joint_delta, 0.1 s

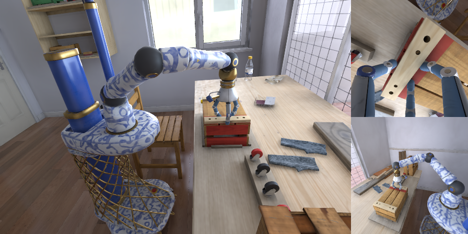R joints 29 59 74 89 -58 77 -52, 554 118 911, 0 -1 -100, -24 97 -1, 52, tips 0 -39 147, 26 19 145, -26 18 145. Torso joints 493. Base. Camera 620 -635 1333, -34 81 -48, 94 33 -10

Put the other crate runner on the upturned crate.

R500500500500500500500514t500499500i508501501m487503502 B500500500
